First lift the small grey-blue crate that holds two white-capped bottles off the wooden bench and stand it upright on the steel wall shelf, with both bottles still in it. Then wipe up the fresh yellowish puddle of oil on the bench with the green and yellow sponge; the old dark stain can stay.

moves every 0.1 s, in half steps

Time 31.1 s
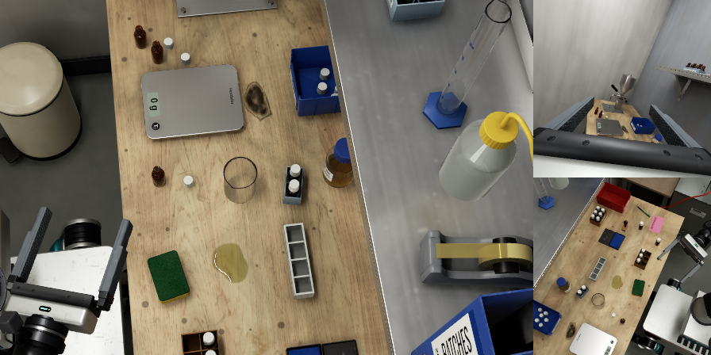C568 R447797353522507597596479480128e359752313

R500500500500500500460
R507502503498502501460
R515508507495504503460
R536520517490510507465
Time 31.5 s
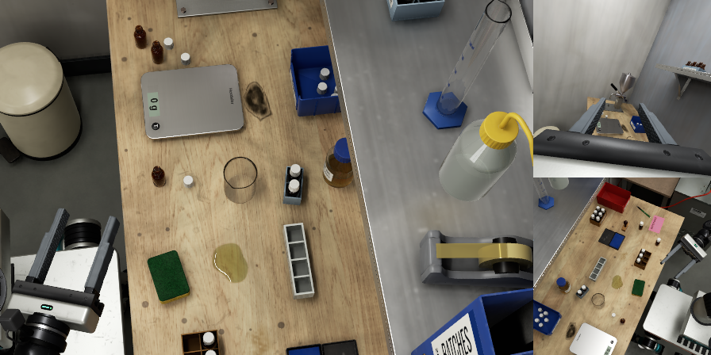C568 R449798354523509597596479479065e360752314

R561536526482514510500
R585552539476518514500
R602564547472520516500
R609572549471522518500
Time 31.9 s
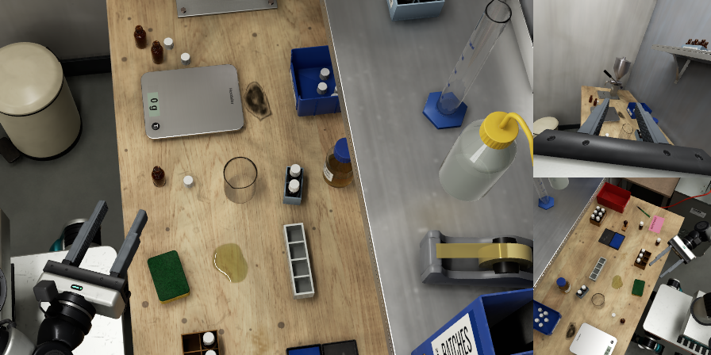C568 R463806360531523592595484472059e366749320

R612578550471520515500
R609582549474516515500
R609586549476512514500
R606588549477510513500
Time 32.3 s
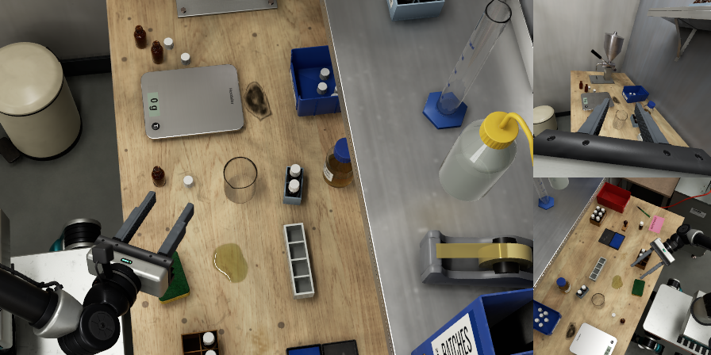C568 R481820369535540585594488467059e383746333

R602588549479506512500
R598590547483502511500
R596592548485500510500
R595596547488498508500e631562597
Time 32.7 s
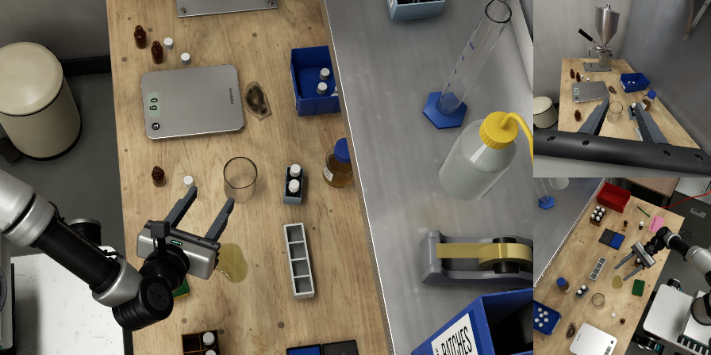C568 R497835377533551580594491467059e405751353

R590596547491494508500e626572581
R589598546493492507500e622580569
R586598545494490509500e615586552
R584600545496488508500e610592541
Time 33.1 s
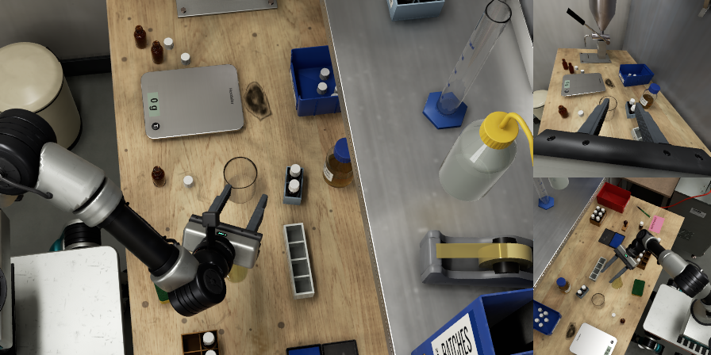C568 R512851385526556579596494473059e426764365

R582600546497486507500e607600529
R582602546499484506500
R579602545501482504500
R574598541502482503500
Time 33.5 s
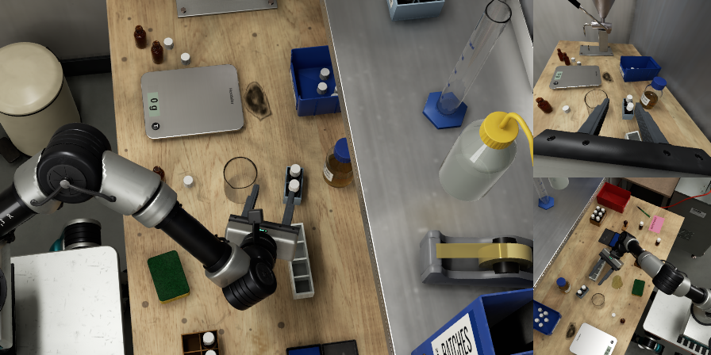C568 R526869392516557580598498483059e444781369

R568592539502482503500
R556576532502484503500
R540556523504488502500e545580488
R523532513503492501500
